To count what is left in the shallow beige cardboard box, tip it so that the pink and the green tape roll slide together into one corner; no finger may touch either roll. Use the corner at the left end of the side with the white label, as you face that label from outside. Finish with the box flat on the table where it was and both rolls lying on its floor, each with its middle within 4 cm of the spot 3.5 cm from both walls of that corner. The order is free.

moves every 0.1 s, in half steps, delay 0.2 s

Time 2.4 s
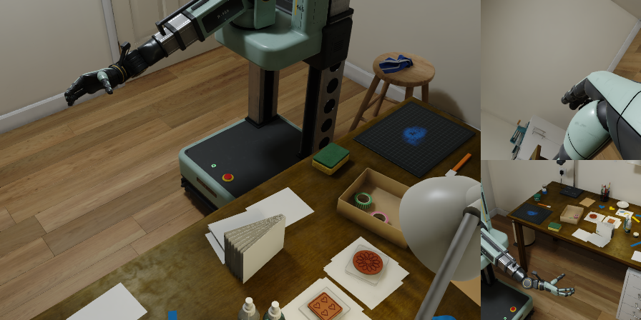C541 R391692551510492401401504490096t515488623i521606624m504606625r487607622e433690617

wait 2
Ri501500500r500489501
Ri502500500m501500500r500458494
Rm502500500r502437467
Rm502500500r503452448
Ri501500500r502481459
Rr501497481
Rr500499493
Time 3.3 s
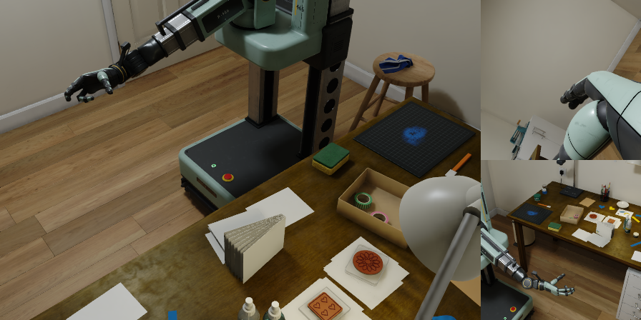C541 R391692551510492401401504490096t515488623i523606624m506606625r490540579e433690617

Ri500498501r500500495
R505496494501496503500t500504501i500493501m500496500
R517492484505492507500t500507501i500490501m500493500
R533484472510486511500t500509501i500490500m500490500
R548478461512480517500t500510500i500490500m500490500
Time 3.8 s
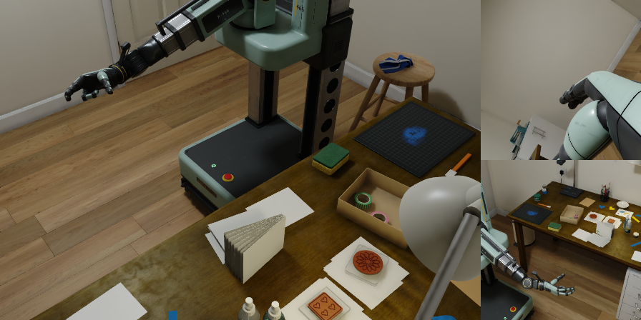C541 R392692551511492401401504489096t515490624i524600626m506604625r490540566e433690617

R562474450515474520500t500510500i500490500m500490500
R571472443517470524500t500510500i500490500m500490500
R579472440518468526500t500510500i500490500m500489500
R584472440519466529500t500511500i500490500m500489500
R585474443518466531500t500511500i500495500m500489500
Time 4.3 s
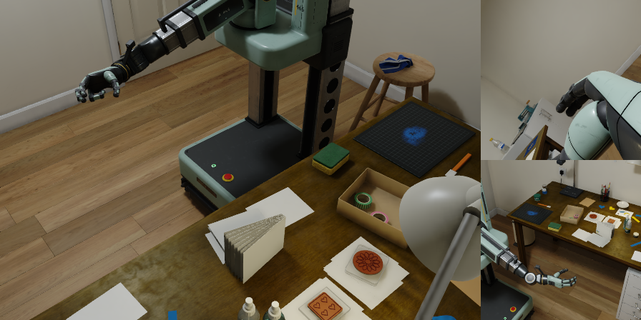C541 R404688541528505404404492472064t515506624i524583626m506587625r490540566e436683611

R587474444517466530500t500510500i500495500m500495500
R590474446516466532500t500503500m500495500
R593476445514466531500t500503500i500497500
R593476445514466531500t500503499i500497499
R594478447514466531500t501511498i500494498m500495498r500500497
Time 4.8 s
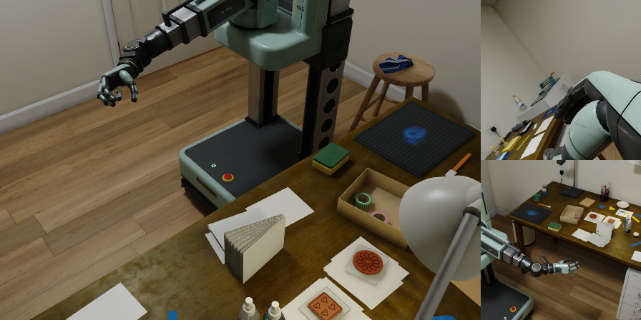C541 R424683529547526415418476448040t515519624i524573626m506575625r490540566e441674603

R595480450513466533500t500499500i501500500m500499500r500500499
R597482451511466532500t500503500i500499500m500497500
R597482449510466534500t499496501i500503501m500502501r500500502
R599484450510468534500
R601484451510468534500
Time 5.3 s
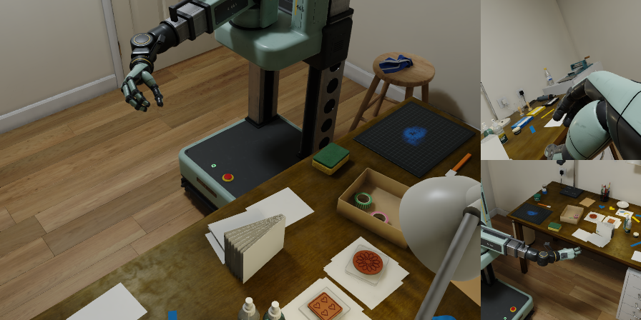C541 R446680519557546432441465427031t515524624i524570625m506571625r490540565e448666592

R602486453509468533500
R604488454508468535500
R606490455506468534500
R606490455506468534500
R607492458505468536500
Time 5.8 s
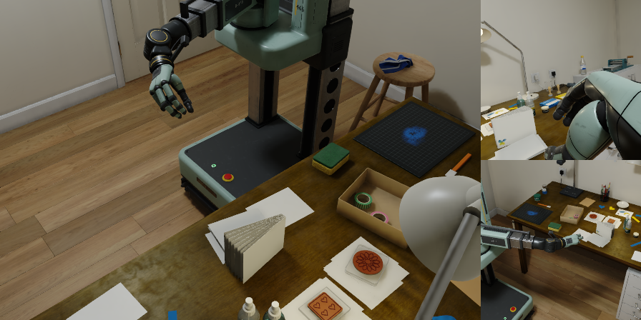C541 R468678509557565450470459414036t515522624i524572625m506573625r490540566e459657579

R608494459505468536500
R610496459503468535500
R610498459503468535500
R612500460502470537500
R612502460501470536500
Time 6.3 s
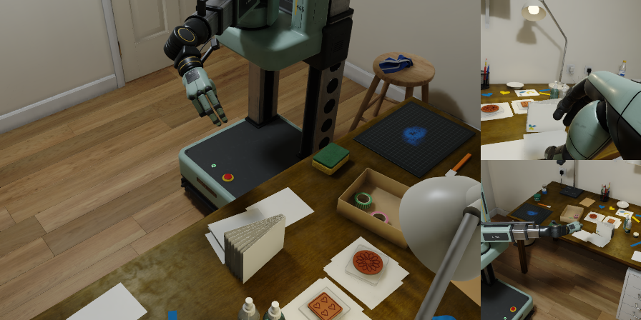C541 R492677501547581465503459409036t515522624i524572625m506573625r490540566e474650565

R614504461500470538500
R613508463498470537500
R615510464498470537500
R615514464498470537500
R615518464496470536500
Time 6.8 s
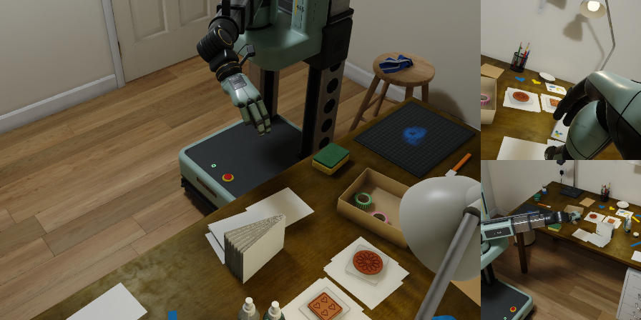C541 R516679493529592474534465413036t515522624i524572625m506573625r490540566e494645552

R615522464495472538500
R614526466494472537500
R614532466494472537500
R614538466492472536500
R606542469492474536500
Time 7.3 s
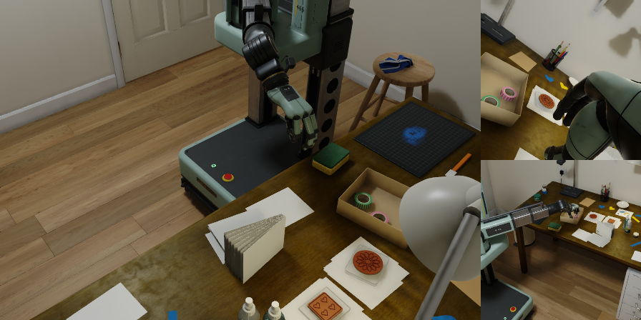C541 R540685485507597475560476424036t515522624i524572625m506573625r490540566e518645540

R593546471491476533500
R573544477492480527500
R553538481494484522500
R535528488496490513500
hold
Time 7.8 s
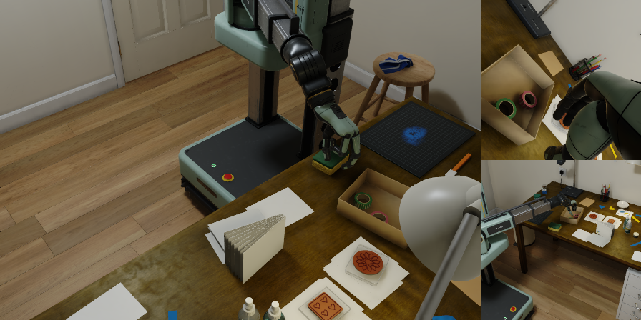C541 R560694478488594469577488437036t515522624i524572625m506573625r490540566e538650533

hold
hold
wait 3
R496496500
hold
R496496500
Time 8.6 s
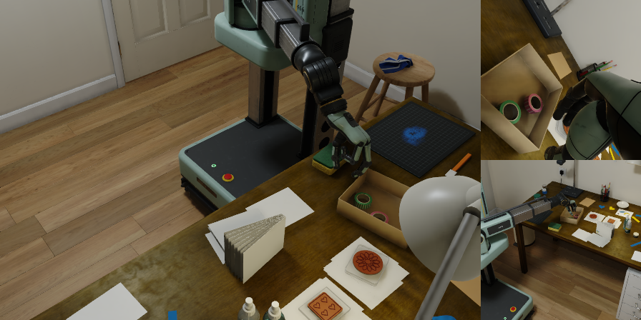C541 R564697477485593467579491440036t515522624i524572625m506573625r490540566e541652532

hold
hold
R513514506t500502500i500498500m500498500
R525534508500502500500t500505500i500495500m500495500
R527564504t500505500i500495500
R516582494t500504500i500495500m500495500
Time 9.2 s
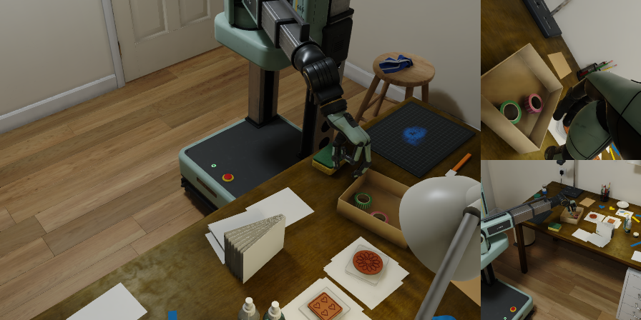C541 R565699478485593467579491440032t515524624i524570625m506570625r490540566e542653533

R502582487t500504500i500495500m500495500
R492572485t500504500i500495500m500495500
R488552488t500504500i500495500m500495500
R489536490t500504500i500495500m500495500
R494520495t500504500i500495500m500495500
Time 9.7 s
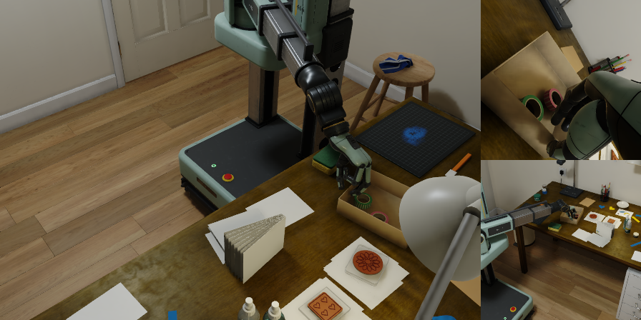C541 R566715476485593467579491439017t515530624i524562626m506562625r490540566e543667531

Rt500504500i500494500m500495500
Rt500504500i500494500m500495500
Rt500504500i500494500m500495500
Rt500505500i500495500m500495500
Rt500504499i499497499m500498499r500500499
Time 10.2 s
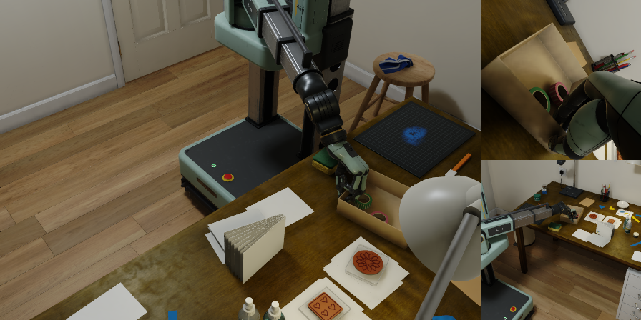C541 R566718475485593467579491439003t515536624i524553626m506554626r490540566e543669530

Rt501510496i498494497m500496497r500500498
Rt502517493i497492496m500493495r500500497
Rt502519493i498491496m499492496r500500497
Rt502518493i498490496r500500497
Rr500500497
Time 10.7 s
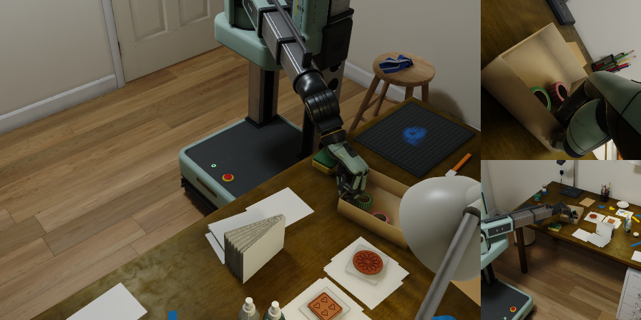C541 R566718475485593467579491439000t515539624i523552625m506552624r490540563e543669530

Rr500500497
R499492502498500504500r500501497
R502482501497500510500
R508466502498500519500r500501497
R516450503496500527500
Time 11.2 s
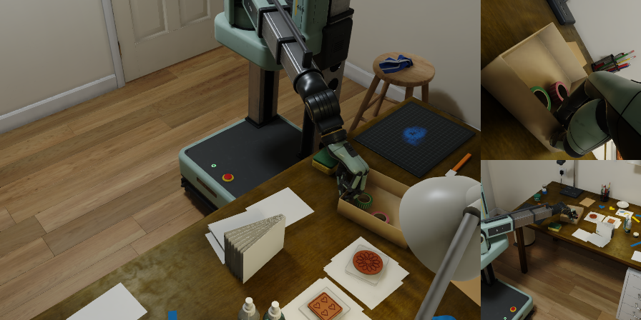C541 R566717475483593466579492439000t515539624i524551625m505552625r490541559e544669530

R522438504495500533500
R527434504494500537500r500501499
R530436503494500537500
R532438502494498535500
R531444504495498533500
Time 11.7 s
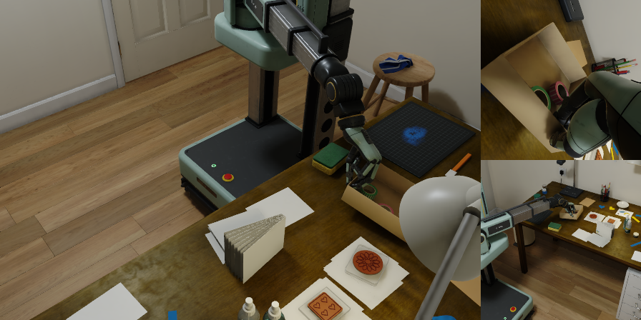C541 R570705475462585463579509439000t515539624i524551625m505552625r490542556e557657532

R531448504496500531500
R531454504497500530500
R534458503498500528500
R532462502498500528500
R531466504497500525500
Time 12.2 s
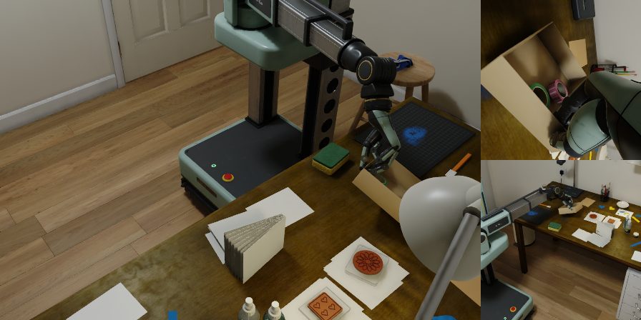C541 R577694476444573460575525439000t515539624i524551625m505552625r490543556e572649533

R531466495505502522500
R529466481519506520500
R526468464532510517500
R517476455540512510500
R505488453542514500500
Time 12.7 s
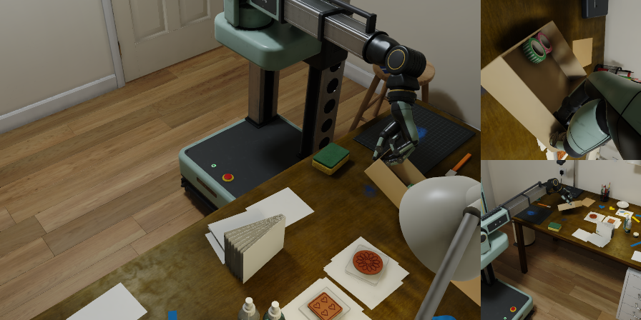C541 R583687474431565467568542440000t515539624i524551625m505552625r490543556e585642526

R488498455542516491500
R481504465532512489500
R484504479520508492500
hold
hold
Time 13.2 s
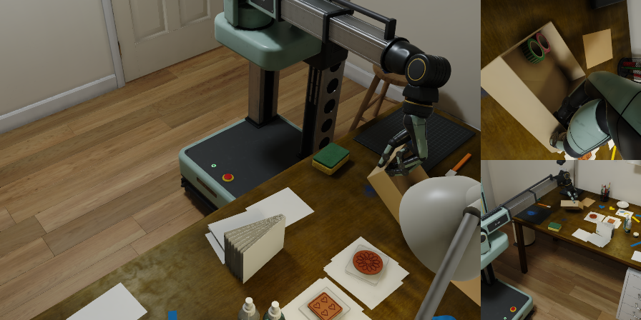C541 R582687466432572492565555447000t515539624i524551625m505552625r490543556e587636504

hold
R488506506496500494500
R477518511491500487500
R462532519487500476500
R455542525482500469500
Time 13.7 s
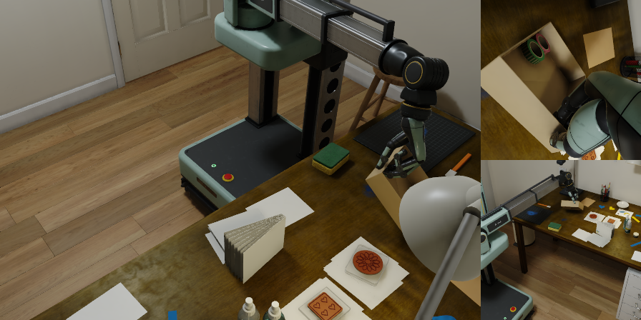C541 R581688467434575492566553446000t515539624i524551625m505552625r490543556e584637505

R451548528480500464500
R452554526478500463500
R455558525481500462500
R458562522481500462500
R461564521481502462500
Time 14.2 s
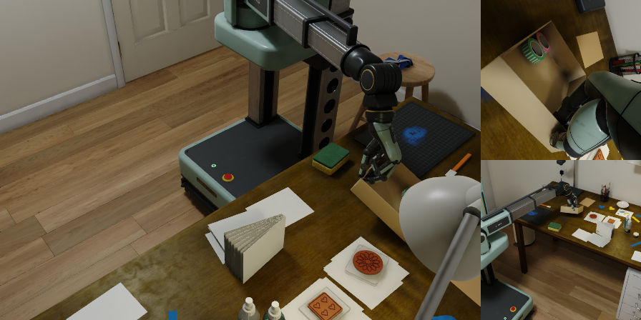C541 R572700471455587481576527441000t515539624i524551625m505552625r490543556e564648518

R465566519482502463500
R471562515485502466500
R477554511487500472500
R483538507489500477500
R488526506492500485500t501518493i496490495r500501500
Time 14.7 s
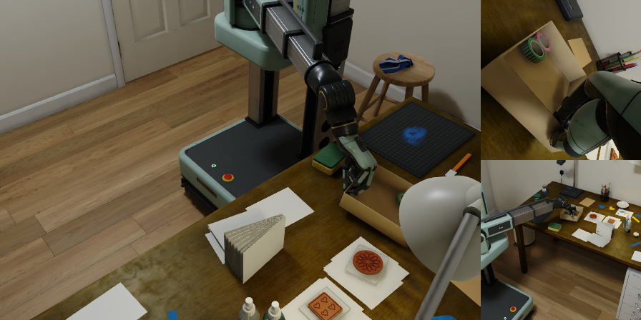C541 R567714474478593470579499439000t515539624i524551625m505552625r490543556e547664528

hold
hold
hold
hold
hold
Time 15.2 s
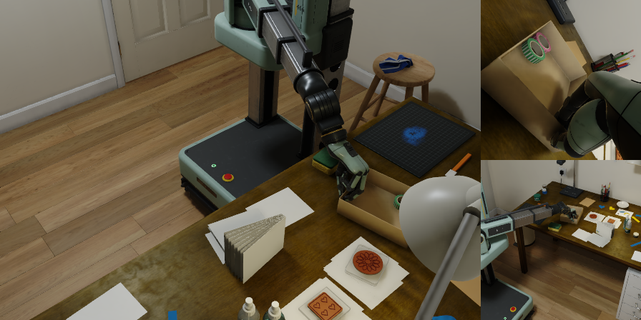C541 R566718475484593467579492439000t514539624i522551625m505552625r490543556e543669530

R499498502501500498500
R502500501
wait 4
R497496501t501509497i500495498m500496498
R497494501t500501500i500499500m500499500
R499492502t500499500i500501500m500501500
R499492502
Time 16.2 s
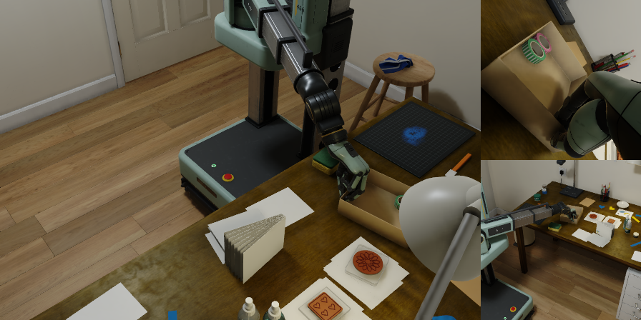C541 R566718475485593467579491439000t514538624i523552625m505553625r490543556e543669530

Rt500500499i499501499m500501499
R499492502t500499500i499501500m500501500
R499482502t500495500i500505500m500505500
R501466507t501491500i501510500m500510500r500498504
R505442513t501489500i501513500m501512500r500499505
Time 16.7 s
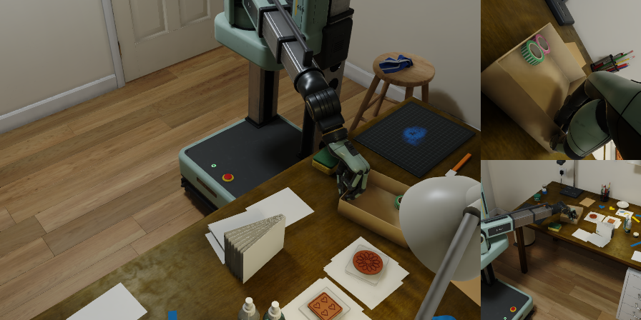C541 R566716475485593467579491439005t514535624i522555625m505555625r490543556e543668530

R507420523t501489500i501513500m501512500r500499505
R508400539t500489501i501512501m501512501r500499505
R508390557t500489500i501511500m500511500r500499504
R509392575t500489500i500511500m500511500r500499504
R507402588t500489500i500511500m500511500
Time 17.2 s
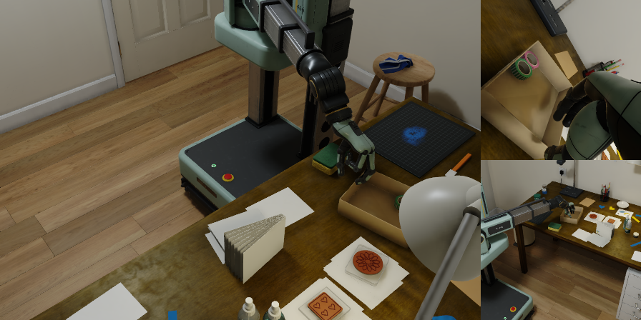C541 R568699481485593467579491439042t515518624i524574625m506575625r490541564e545654536

R503422586t500489500i500511500m500511500
R500444573t500489500i500511500m500511500
R498468546t500489500i500511500m500511500
Rt500489500i500510500m500511500
R499494506t500489499i500510500m500510500
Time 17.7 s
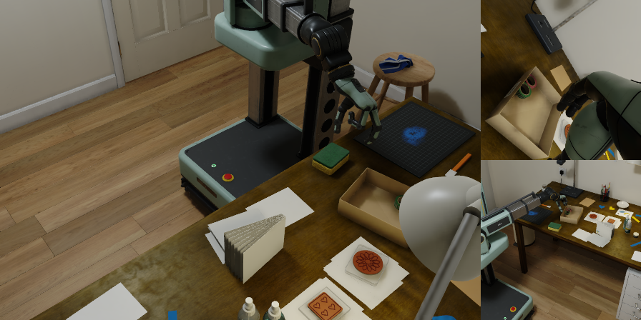C541 R569684497485593467579491439078t515500624i524593625m506593625r490540566e545641552

Rt500492499m500510500
Ri500506499
Ri500503499
hold
Rt500499500
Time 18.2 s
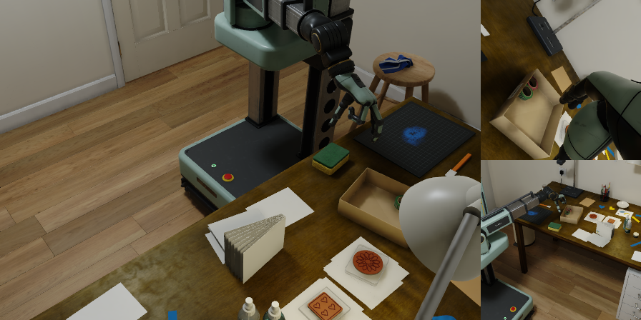C541 R569684498485593467579491439096t515488623i524605624m506606625r490541566e545641553

hold
hold
hold
hold
hold
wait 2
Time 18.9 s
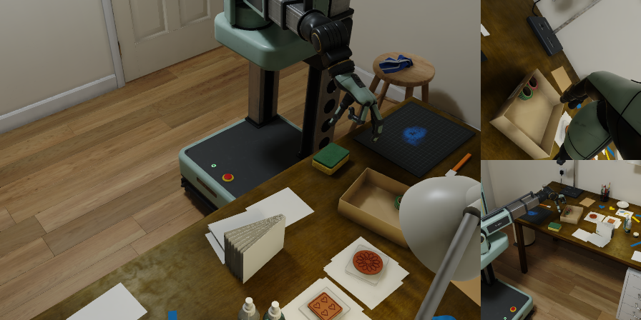C541 R569684498485593467579491439096t515488623i524606624m506606625r490541566e545641553

hold
hold
hold
hold
hold
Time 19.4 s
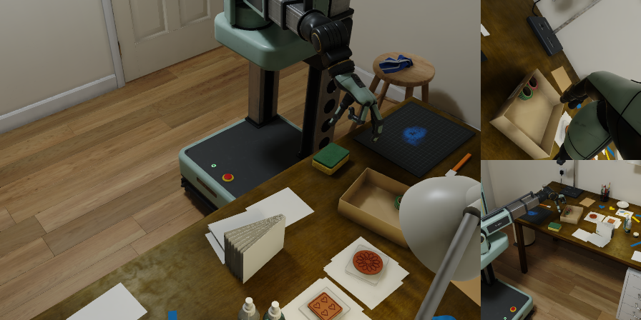C541 R569684498485593467579491439096t515488623i524606624m506606625r490541566e545641553

done
